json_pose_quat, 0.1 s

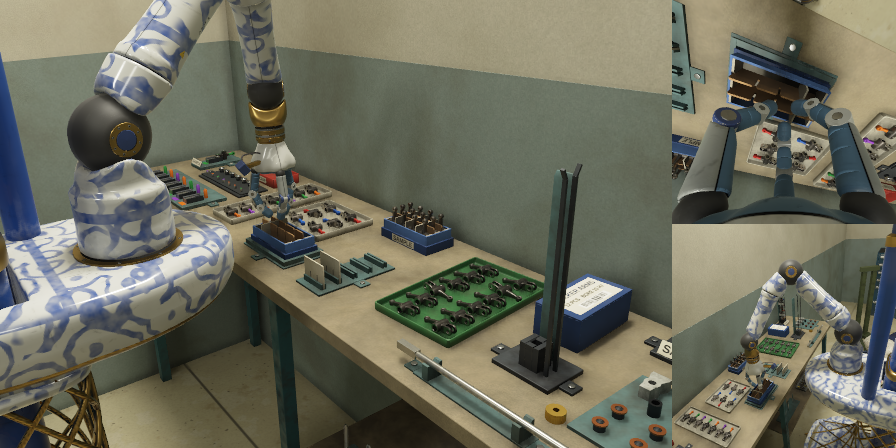R 424 191 86, 0 -3 -100, 18 98 -3, 22, tips 0 -17 147, 15 9 147, -19 11 148. Base. Camera -178 -898 539, 53 77 -37, 81 -58 -4
{"arm": {"position": [0.424, 0.191, 0.086], "rotation": [0.003, 0.088, 0.996, -0.017], "gripper": 0.022, "thumb": [0.000, -0.017, 0.147], "index": [0.015, 0.009, 0.147], "middle": [-0.019, 0.011, 0.148]}, "base": [0.000, 0.000, 0.000]}

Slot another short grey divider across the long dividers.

{"arm": {"position": [0.423, 0.155, 0.087], "rotation": [0.002, 0.218, 0.976, -0.014], "gripper": 0.020, "thumb": [0.000, -0.018, 0.147], "middle": [-0.016, 0.009, 0.147]}}
